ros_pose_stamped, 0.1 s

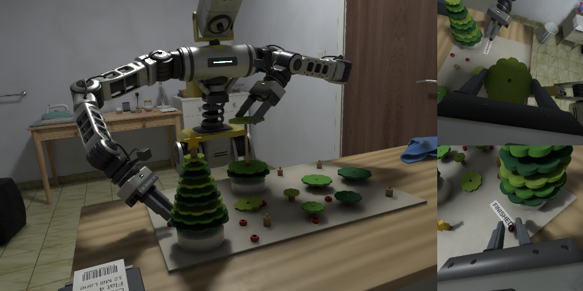R 517 -333 46, 36 61 -71, 87 -50 0, 25. L 400 -54 230, -2 -70 -71, -100 2 0, 92. Base. Camera 1219 -460 377, -91 34 -24, 37 93 -6
right_pose: {position: {x: 0.5174, y: -0.3327, z: 0.0459}, orientation: {x: -0.799, y: -0.462, z: -0.333, w: 0.190}}
right_gripper: {position: 0.0246}
left_pose: {position: {x: 0.3996, y: -0.0539, z: 0.2303}, orientation: {x: 0.649, y: -0.659, z: 0.265, w: 0.273}}
left_gripper: {position: 0.0916}
base: {forward: 0.0000, left: 0.0000, turn_left: 0.000}

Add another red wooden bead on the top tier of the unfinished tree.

right_pose: {position: {x: 0.5167, y: -0.3320, z: 0.0369}, orientation: {x: -0.799, y: -0.462, z: -0.333, w: 0.190}}
left_pose: {position: {x: 0.3996, y: -0.0568, z: 0.2193}, orientation: {x: 0.649, y: -0.658, z: 0.267, w: 0.273}}
left_gripper: {position: 0.0906}
